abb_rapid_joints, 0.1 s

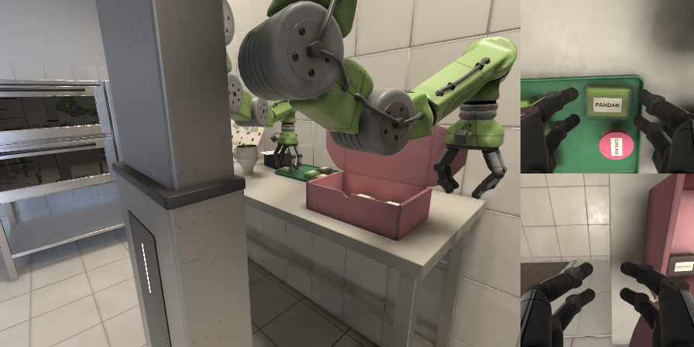R joints 14 -36 83 66 122 146 18, 424 -281 118, 4 0 -100, 0 100 0, 32, tips 18 -24 146, 18 24 146, -18 24 147, -18 -24 146. L joints 22 13 48 37 43 -124 -72, 546 385 43, -4 0 -100, 7 100 0, 69, tips 18 42 147, 18 -42 147, -18 -43 147, -18 42 147. Torso joints 707. Base. Camera -269 -425 315, 61 75 -26, 77 -64 -4
T_ROB_R: MoveAbsJ [14.3,-35.8,83.3,66.4,122.2,146.0,17.5], vmax, fine, tool0;
T_ROB_R: g_MoveTo 31.9;
T_ROB_R: Set_thumb [18.4,-24.1,146.3];
T_ROB_R: Set_index [18.4,23.8,146.4];
T_ROB_R: Set_middle [-18.4,23.6,146.6];
T_ROB_R: Set_ring [-18.4,-23.8,146.3];
T_ROB_L: MoveAbsJ [21.5,13.0,47.8,37.2,42.7,-124.5,-72.1], vmax, fine, tool0;
T_ROB_L: g_MoveTo 68.7;
T_ROB_L: Set_thumb [18.4,42.2,146.6];
T_ROB_L: Set_index [18.4,-42.5,146.6];
T_ROB_L: Set_middle [-18.4,-42.6,146.6];
T_ROB_L: Set_ring [-18.4,42.3,146.8];
Set_torso [707.2];
Set_base [0.0,0.0,0.0];

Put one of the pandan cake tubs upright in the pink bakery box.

T_ROB_R: Set_thumb [18.4,-24.2,146.2];
T_ROB_R: Set_index [18.4,23.6,146.3];
T_ROB_R: Set_middle [-18.4,23.5,146.4];
T_ROB_R: Set_ring [-18.4,-23.9,146.3];
T_ROB_L: MoveAbsJ [21.5,13.3,45.8,37.5,41.3,-122.0,-73.5], vmax, fine, tool0;
T_ROB_L: g_MoveTo 60.1;
T_ROB_L: Set_thumb [18.4,37.4,146.6];
T_ROB_L: Set_index [18.4,-37.6,146.6];
T_ROB_L: Set_middle [-18.4,-37.7,146.6];
T_ROB_L: Set_ring [-18.4,37.5,146.8];
Set_base [0.1,0.0,0.0];
